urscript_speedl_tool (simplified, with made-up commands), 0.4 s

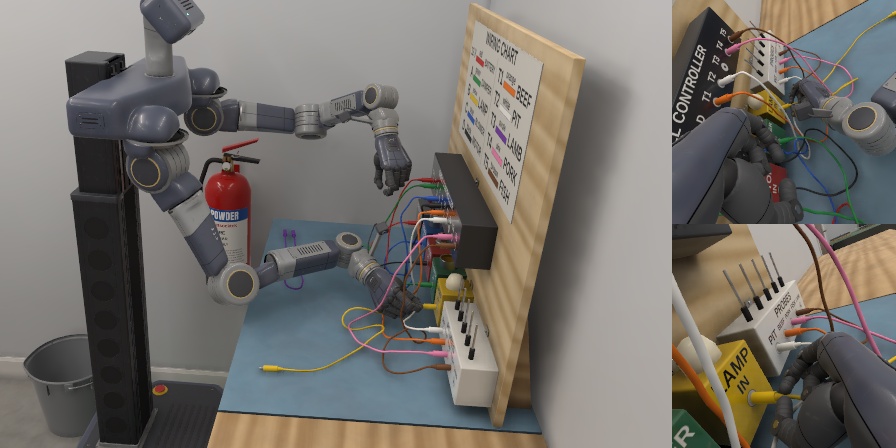R 244 739 1196, 87 45 -19, -13 -18 -98, 0, tips 16 37 106, 19 53 109, 7 45 63, -10 43 56, -22 42 51. L 153 554 1420, -2 100 4, -33 -4 94, 10, tips 17 -29 106, 18 -64 108, 6 -44 74, -10 -40 66, -21 -39 60. Base. Camera 786, 3 41 91, 100 -7 0

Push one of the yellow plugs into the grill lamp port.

right: speedl(in_tool([0.010, -0.004, 0.017, 0.00, 0.00, 0.00]), a=5)
right: rq_move(255)
right: set_thumb([0.000, 0.000, 0.000])
right: set_index([0.000, 0.000, 0.000])
right: set_middle([0.000, 0.000, 0.000])
right: set_ring([0.000, 0.000, 0.000])
right: set_little([0.000, 0.000, 0.000])
left: speedl(in_tool([0.000, 0.000, 0.000, 0.00, 0.00, 0.00]), a=5)
left: rq_move(229)
left: set_thumb([0.000, 0.000, 0.000])
left: set_index([0.000, 0.000, 0.000])
left: set_middle([0.000, 0.000, 0.000])
left: set_ring([0.000, 0.000, 0.000])
left: set_little([0.000, 0.000, 0.000])
set_base([-0.001, 0.000, -0.002])
